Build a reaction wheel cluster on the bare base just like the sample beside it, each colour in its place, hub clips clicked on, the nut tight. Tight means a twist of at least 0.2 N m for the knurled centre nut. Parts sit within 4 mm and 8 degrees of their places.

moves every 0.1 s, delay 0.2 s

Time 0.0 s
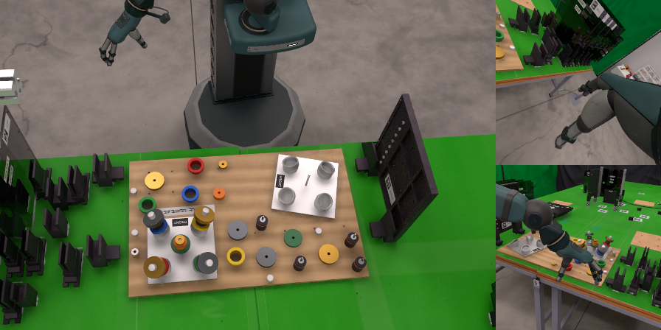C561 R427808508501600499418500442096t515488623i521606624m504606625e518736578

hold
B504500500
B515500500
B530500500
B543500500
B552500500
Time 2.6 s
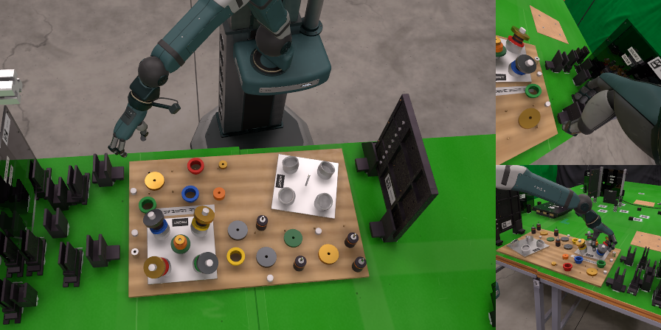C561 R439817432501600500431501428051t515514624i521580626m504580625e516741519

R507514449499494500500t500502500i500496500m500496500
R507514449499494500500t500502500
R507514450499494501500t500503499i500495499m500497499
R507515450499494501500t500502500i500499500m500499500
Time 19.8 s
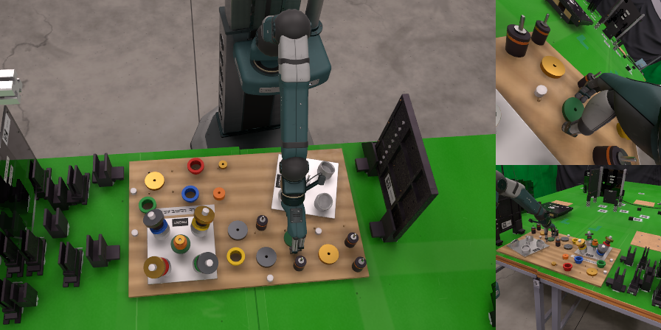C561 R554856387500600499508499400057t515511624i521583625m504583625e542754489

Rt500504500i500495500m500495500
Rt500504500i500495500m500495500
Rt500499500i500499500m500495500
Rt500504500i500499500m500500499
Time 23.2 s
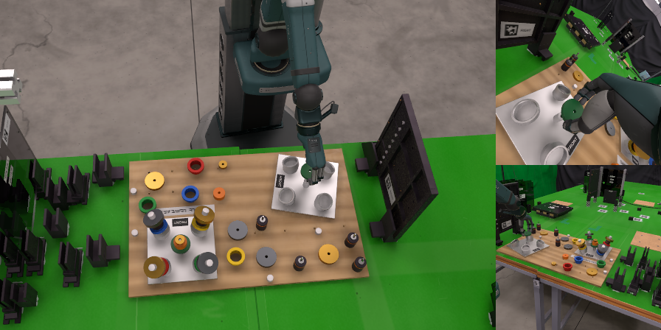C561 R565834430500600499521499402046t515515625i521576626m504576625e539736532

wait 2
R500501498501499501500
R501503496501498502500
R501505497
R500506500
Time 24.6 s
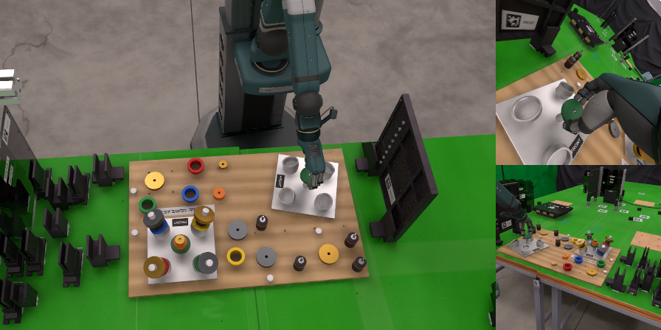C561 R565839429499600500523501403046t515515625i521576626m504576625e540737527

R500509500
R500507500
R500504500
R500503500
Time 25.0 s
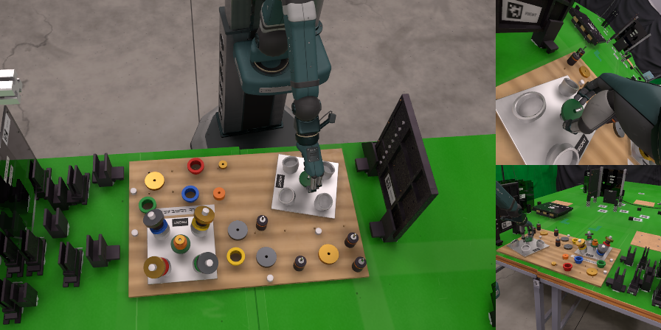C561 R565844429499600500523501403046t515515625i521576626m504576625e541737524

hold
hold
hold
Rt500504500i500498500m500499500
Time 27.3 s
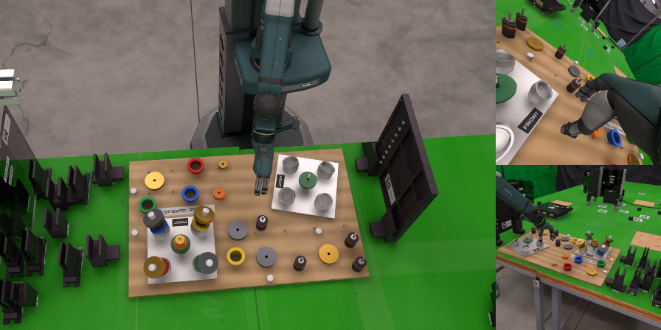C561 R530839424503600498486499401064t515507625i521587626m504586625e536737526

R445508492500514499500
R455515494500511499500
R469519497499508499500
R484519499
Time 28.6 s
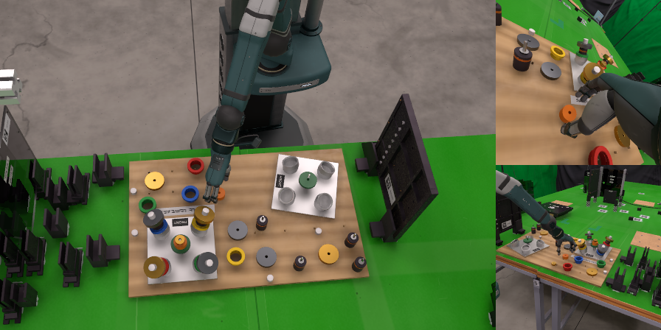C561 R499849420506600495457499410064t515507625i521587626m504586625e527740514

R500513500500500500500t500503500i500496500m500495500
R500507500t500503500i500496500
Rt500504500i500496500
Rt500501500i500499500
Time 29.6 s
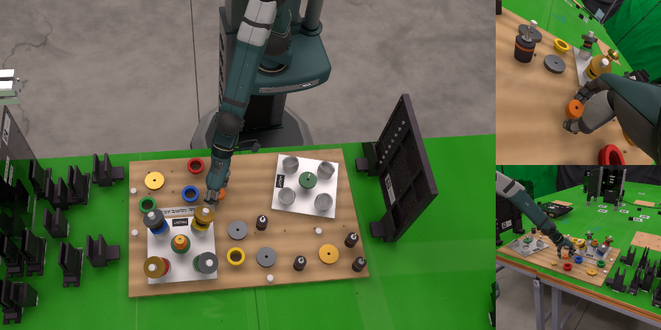C561 R499856420506600496457499410046t515516624i521577626m504577625e526742509

Rt500504500i500495500m500495500
Rt500504500i500495500m500495500
Rt500505500i500499500m500495500
Rt500505500m500498500
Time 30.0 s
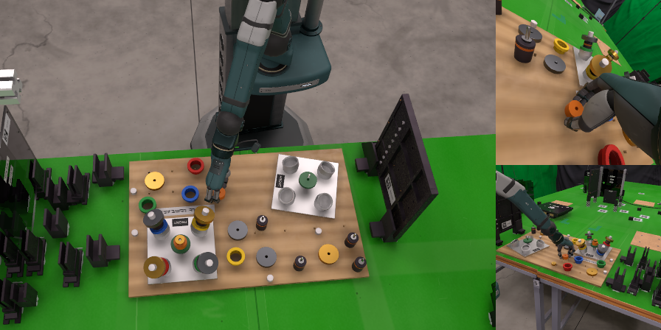C561 R499856420506600496457499410034t515521625i521570626m504570625e526742509

Rt500502499i500497499
Rt500506499i500493499m500498499
Rt500508498i500491498m500496498
Ri500492498
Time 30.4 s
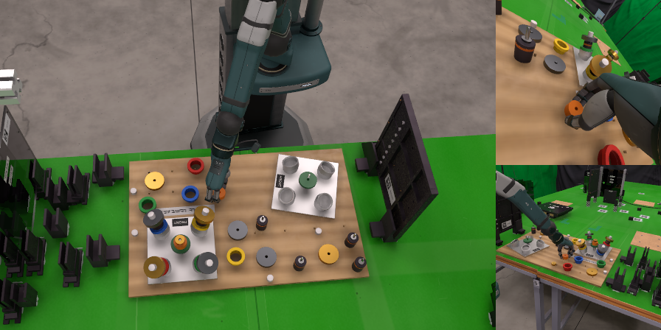C561 R499856420506600496457499410030t515524625i521569626m504568626e526742509

R500495500t501510498i499492498m500496499
R500489500i499492498m500496499
R500480500t501511498i499491498
R500475500t501512497
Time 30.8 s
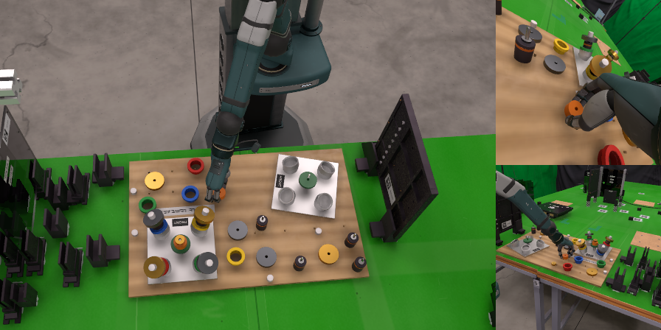C561 R499856420506600496457499410028t515524624i522568625m504567625e526742510

R500483500
R500494500
Rm500496499
hold
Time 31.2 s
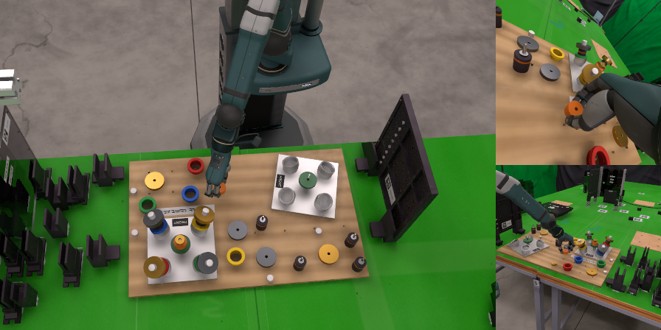C561 R499847420506600495457499410028t515524624i521567625m504567625e528740515

R500498500t501513497i500491498
R500489500i500490498
R502480501500499500500
R515476503500497500500
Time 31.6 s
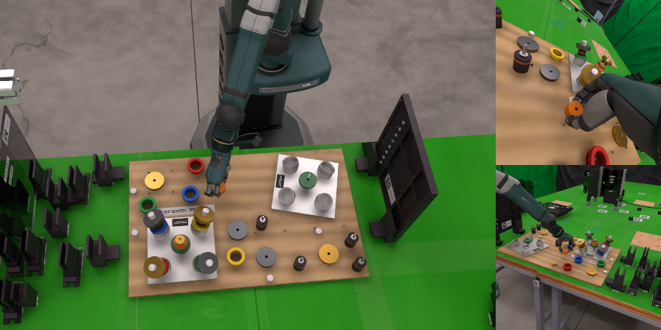C561 R499847420506600496457499410028t515524624i521567626m504567625e528740515

R530476505500494500500
R541481507501491500500
R547487508501489500500
R550490508500489500500
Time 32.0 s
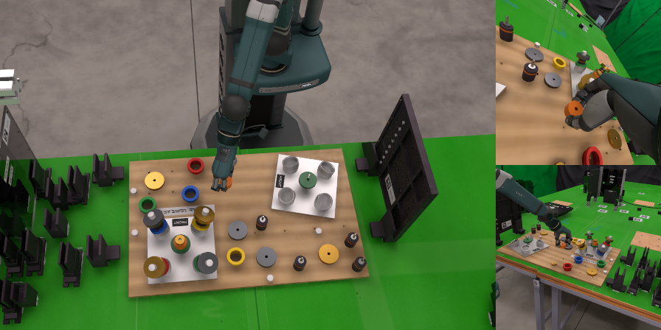C561 R505837421506600496462498408027t515524624i522567626m504567625e531738522

R552490508500488500500
R552490509500488499500
R552490509500488499500
R553490509501488499500
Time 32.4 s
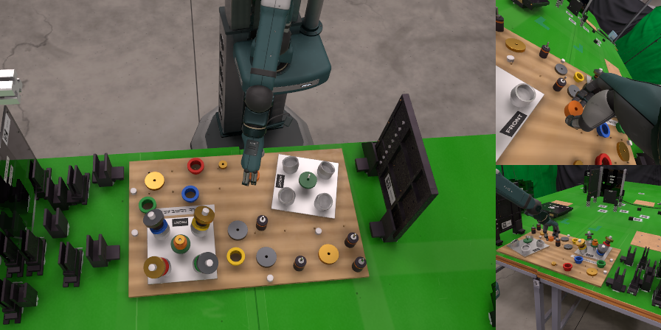C561 R525832424506600497478499403027t515524624i522567626m504566625e536736530

R553491508501488499500
R553491508500487499500
R551492509500488499500
R541503507500491499500
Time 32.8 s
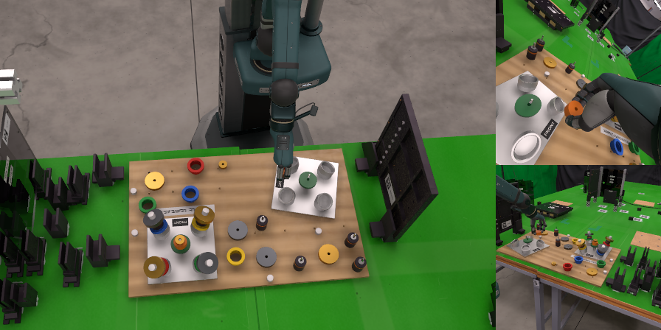C561 R546828427507600499495499400027t515524624i522567626m504566625e537736535

R529515504500494499500
R516519502
R507515502
R503508501
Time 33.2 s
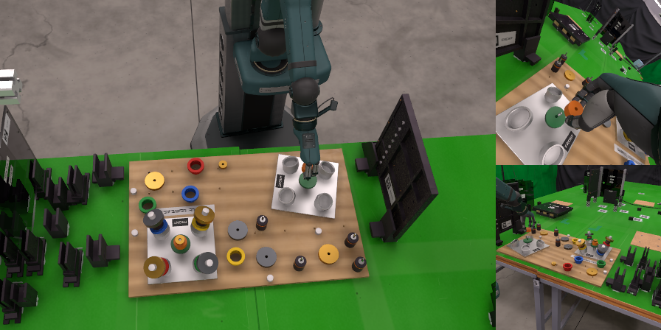C561 R563829429507600500509499400027t515524624i522567626m504566625e538736535

R501503500500499500500
hold
hold
hold
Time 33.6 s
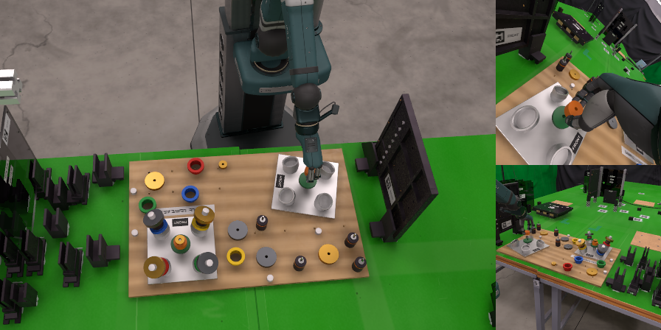C561 R564833429507600500510499401027t515524624i522567626m504566625e539736532

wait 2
R500502500500501499500
R499505499500502499500t502513497i499490497
R499506499
R500505500
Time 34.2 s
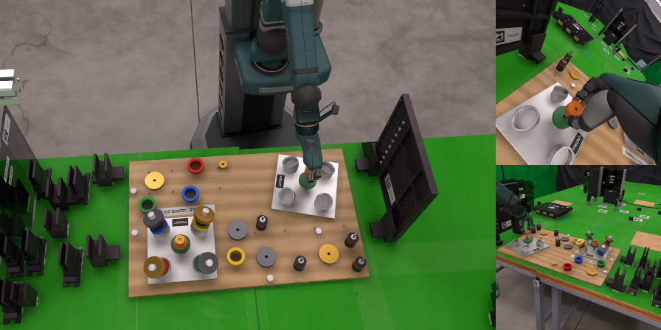C561 R564833429508600500510499400027t515524624i522567626m504566625e539736532

R500505500
R500505500
R500506500
R500508500
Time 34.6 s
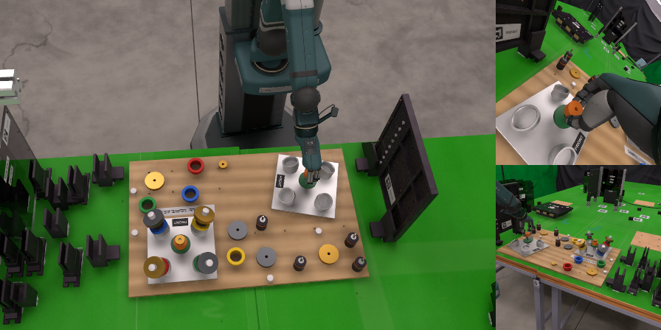C561 R564836429508600500509499400027t515524624i521567626m504566625e539736531

R500510500
R500511500
R500510500
R500508500
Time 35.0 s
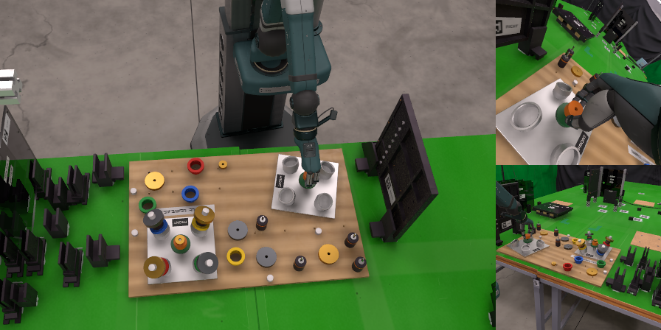C561 R564840429508600500509499400027t515524624i521567626m504566625e540736528

R500505500
R500503500
R500502500
hold
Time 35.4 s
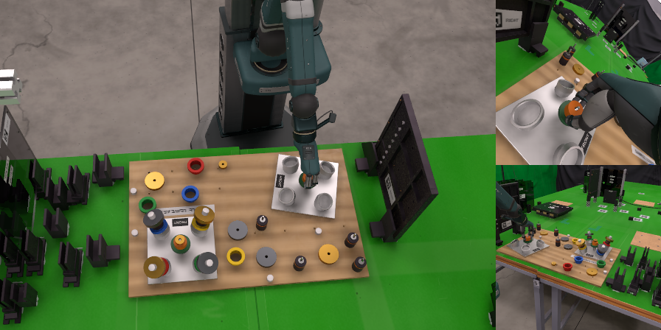C561 R564843429508600500509499400027t515524624i521567626m504566625e540737526

hold
Rt501510498i499493498m501497499
Rt500503500i500497500m500499500
Rt500499500i500501500m500501500
Rt500497500i500503500m500503500
Rt500495500i500505500m500505500
Rt500483499i500519499m500519499
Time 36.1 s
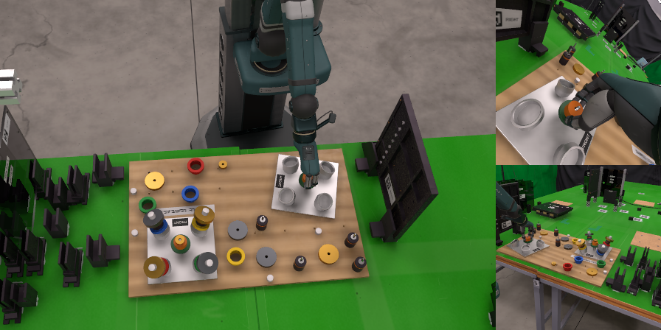C561 R564843429508600499509499400029t515523625i521568626m504567625e540737526

Rt500486500m500517500
Rt500490500i500512500
Ri500503500
hold
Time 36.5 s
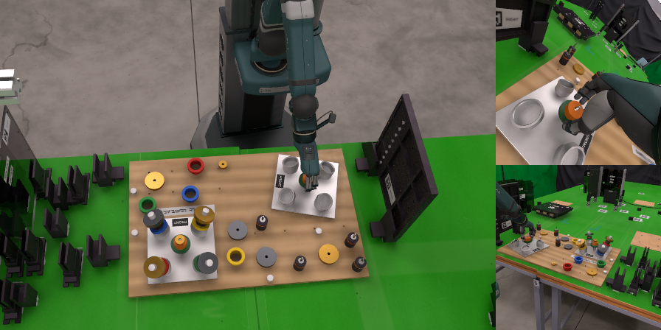C561 R564843429508600500509499400057t515510624i521583625m504582625e540737526

R500498500
R500487500
R497476500500501500500t500501500
R482474497500504500500
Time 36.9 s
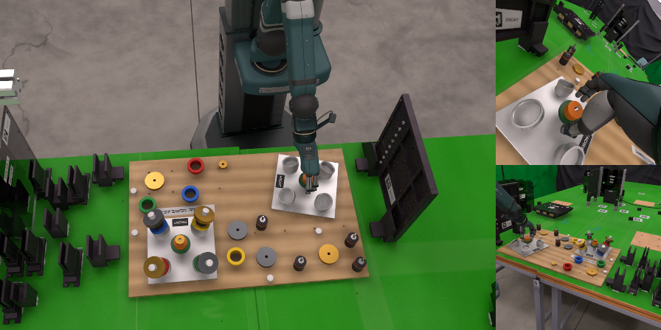C561 R564842429508600500509499400064t515507624i521586625m504586625e540737526

R465478492500508501500
R453486489501511501500
R447493488501512501500
R443497487501512502500
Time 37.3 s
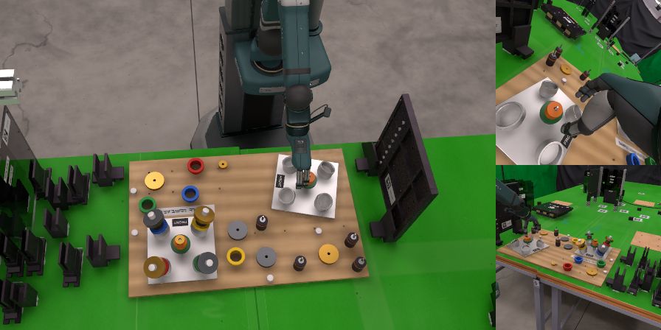C561 R557833428508600499503499400063t515508624i521586625m504586625e538736532

R441497487501512502500
R440497487500512502500
R441498488500511502500
R441498488501511502500
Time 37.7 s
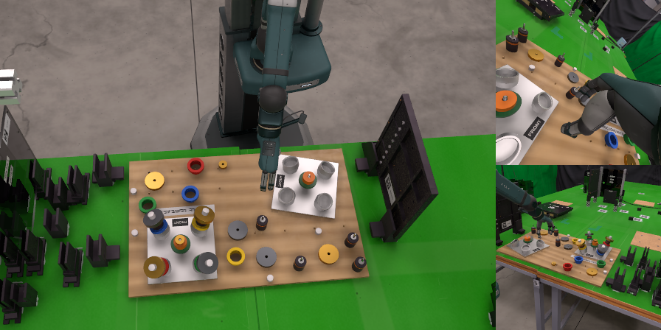C561 R531830423506600499483500402063t515508624i521586625m504586625e536736530

R440497488501510502500
R440497488500510502500
R441497488500510502500
R440498488500509502500
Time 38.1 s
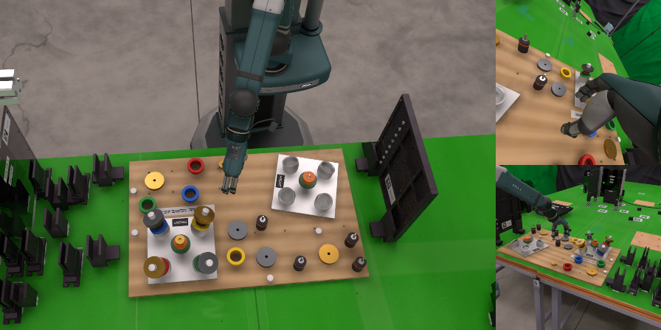C561 R507829418504600500467501405063t515508624i521586625m504586625e533737524

R440498488500508502500
R441498488500508502500
R441498489499508502500
R441499489499508502500
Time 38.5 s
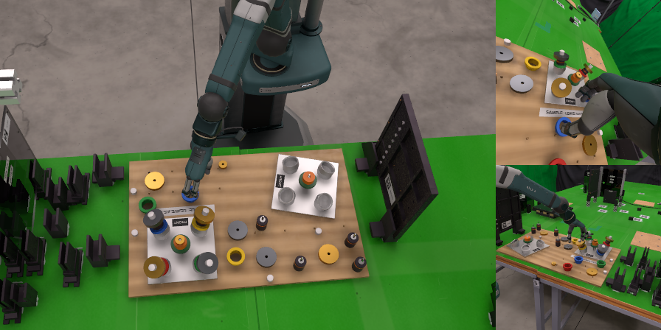C561 R486828414503600500457501410063t515508624i521586625m504586625e526740516

R443502489500507502500
R447514490500506502500
R455528492500505502500
R469537494
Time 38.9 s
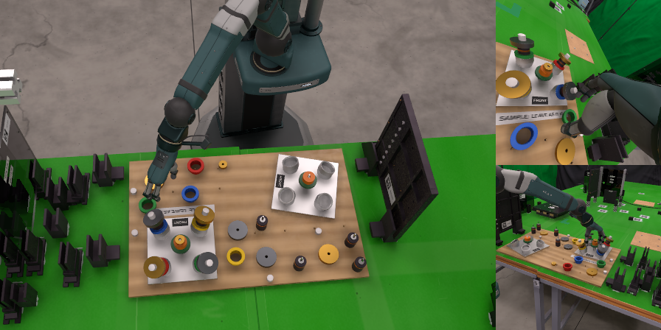C561 R462827410501600500447500415063t515508624i521586625m504586625e517745507

R484539497499502501500
R493532500
R498522501
R499511500
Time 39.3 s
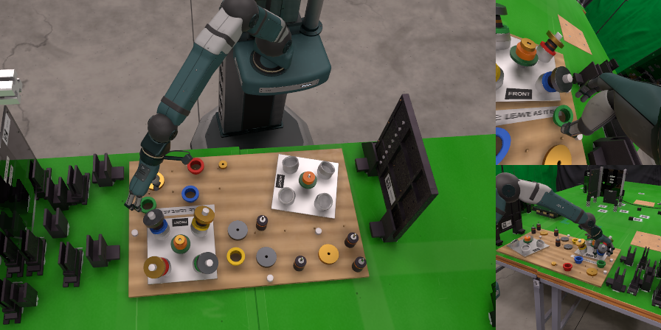C561 R448841407500600500443500418063t515508624i521586625m504586625e508752499

R500504500
hold
hold
hold
R501507500
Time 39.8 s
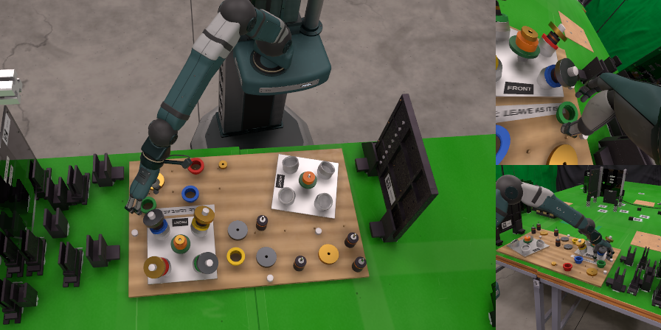C561 R448847407499600499442499418063t515508624i521586625m504586625e507754498

R501514500
R501515500
R500511500
R500506500
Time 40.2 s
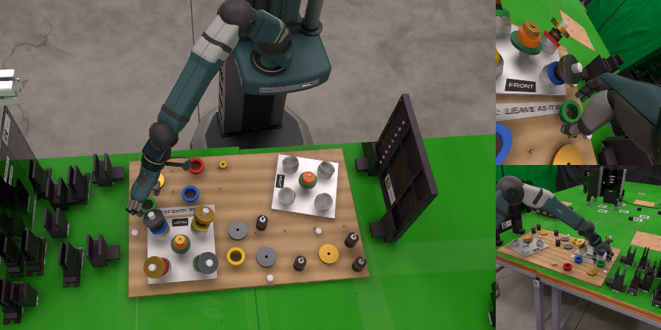C561 R448850407499600499442499418063t515508624i521586625m504586625e506755497

hold
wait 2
Rt500505500i500495500m500495500
hold
Ri500495500m500495500
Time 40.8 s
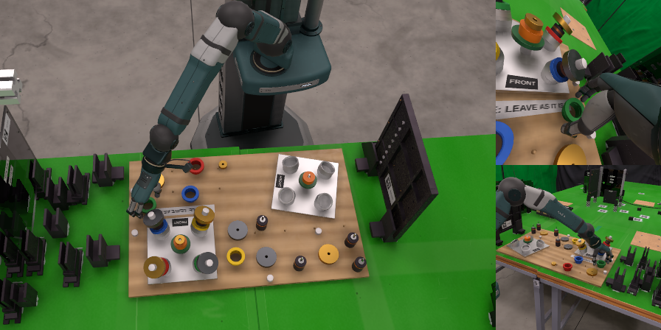C561 R448853407500600499442499418063t515508624i521586625m504586625e505756496

Rt500504500i500495500m500495500
Rt500504500i500495500m500495500
Rt500504500i500495500m500495500
Rt500504500i500495500m500495500
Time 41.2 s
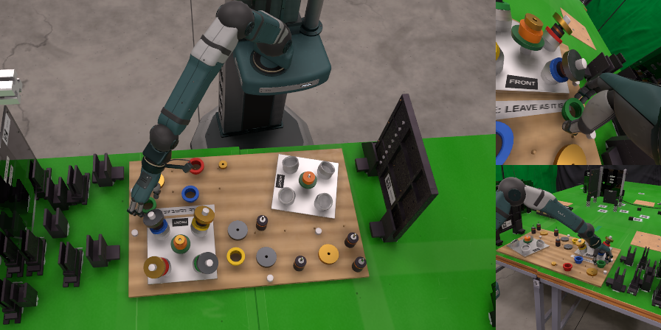C561 R448853407499600499442499418051t515514624i521579626m504579625e505756496

Rt500499500i500499500m500495500
Rt500504500i500498500m500499500
Rt500510499i500494499m500498499
Rt501517497i499490498m500497498
Rt501516497
R500497500t501517497i499489498m500494499
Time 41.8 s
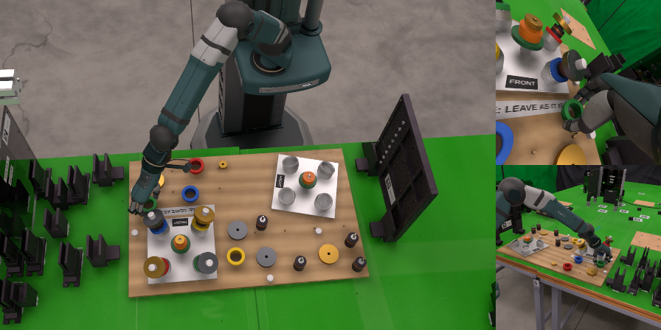C561 R448853407499600499442499418045t515515625i521576626m504575626e505756496

R500492500
R500484500i500489498m501494499
R501477501
R501479501
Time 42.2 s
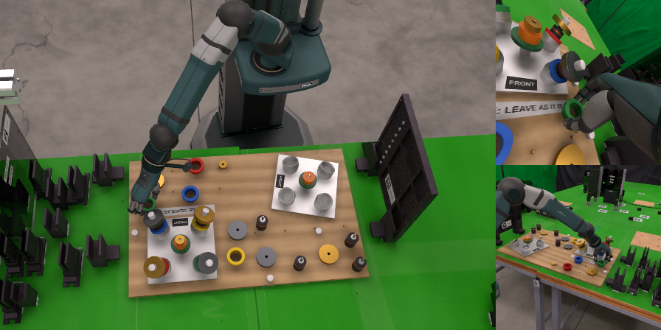C561 R448851407499600499442499418041t515519624i521574625m504574625e506755496

R500489500
hold
hold
hold
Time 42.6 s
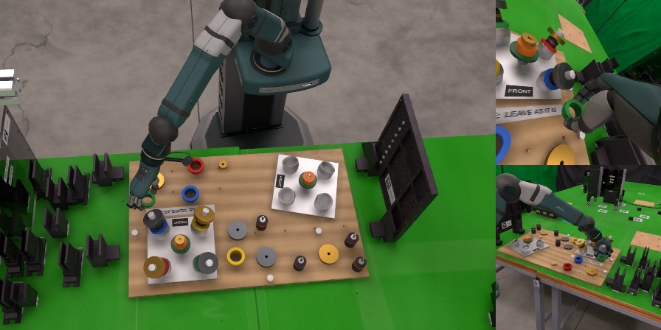C561 R448844408499600499442499418039t515519624i521573625m505574625e507753499

R501488500
R504477501500499500500
R519475507499496502500
R536483513498494503500
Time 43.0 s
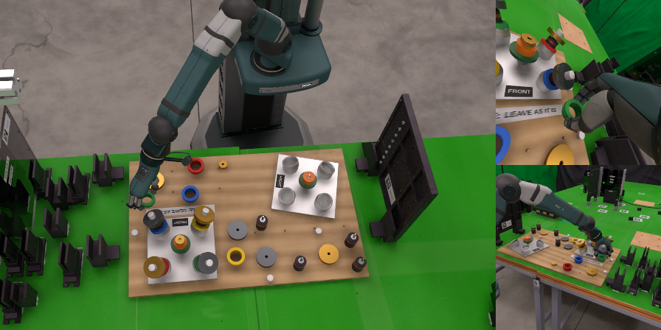C561 R448844407500600499442499418039t515519624i521573625m505574625e508752499

R548490516498492503500
R552495517498491503500
R553498517498489503500
R554498517498488504500
